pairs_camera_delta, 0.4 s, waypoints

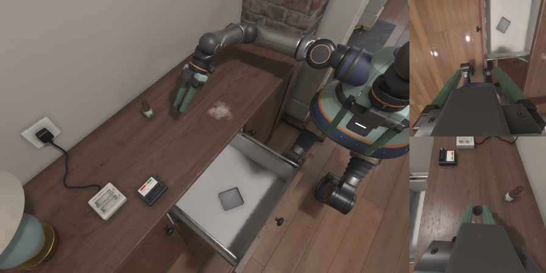R -88 -108 815, -45 80 40, -67 -60 44, 22. L 341 8 541, 4 56 83, -78 -51 37, 80. Camera 932, -4 -55 -83

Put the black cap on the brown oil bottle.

R: position x=-96 y=-28 z=+1 rotation rx=+0.9 ry=+8.0 rz=+11.7 grip=-22 | L: position x=+0 y=+0 z=+0 rotation rx=+0.0 ry=+0.0 rz=+0.0
